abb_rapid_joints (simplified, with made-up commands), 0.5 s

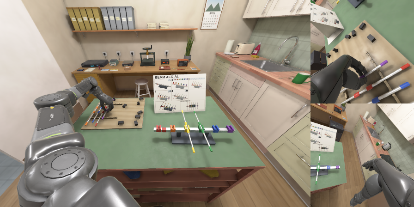R joints 130 28 -72 81 -92 109 -127, 444 -129 520, 0 0 -100, 100 0 0, 96, tips 15 -12 123, 21 106 124, 4 106 125, -13 107 122, -28 104 102. L joints 66 82 -73 41 117 -83 -96, 306 714 49, -17 20 -97, -61 75 26, 6, tips 15 -36 124, 24 -56 126, 6 -58 125, -10 -40 60, -21 -39 54. Torso joints 312. Base. Head 38 36. Camera 74 57 557, 62 50 -61, 62 -79 -2
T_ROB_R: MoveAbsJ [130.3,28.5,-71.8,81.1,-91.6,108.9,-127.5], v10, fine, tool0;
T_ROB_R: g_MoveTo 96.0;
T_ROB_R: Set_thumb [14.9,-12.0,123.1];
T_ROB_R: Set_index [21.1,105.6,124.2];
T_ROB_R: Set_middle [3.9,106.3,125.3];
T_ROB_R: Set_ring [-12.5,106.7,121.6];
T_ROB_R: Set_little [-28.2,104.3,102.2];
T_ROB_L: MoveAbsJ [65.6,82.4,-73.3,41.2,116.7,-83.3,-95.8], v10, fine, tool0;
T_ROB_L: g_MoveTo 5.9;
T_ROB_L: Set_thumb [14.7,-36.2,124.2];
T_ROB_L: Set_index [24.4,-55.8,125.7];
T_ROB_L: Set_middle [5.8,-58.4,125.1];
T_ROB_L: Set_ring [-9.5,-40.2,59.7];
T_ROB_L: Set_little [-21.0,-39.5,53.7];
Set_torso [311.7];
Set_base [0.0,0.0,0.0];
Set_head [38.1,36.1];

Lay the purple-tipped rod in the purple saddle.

T_ROB_L: MoveAbsJ [79.4,82.9,-68.0,55.2,96.1,-99.3,-75.2], v200, fine, tool0;
T_ROB_L: g_MoveTo 0.0;
T_ROB_L: Set_thumb [16.9,-52.8,118.1];
T_ROB_L: Set_index [22.1,-46.1,121.9];
T_ROB_L: Set_middle [5.4,-49.6,121.2];
T_ROB_L: Set_ring [-10.5,-41.9,56.3];
T_ROB_L: Set_little [-21.0,-40.4,51.7];
Set_base [0.1,0.0,0.0];
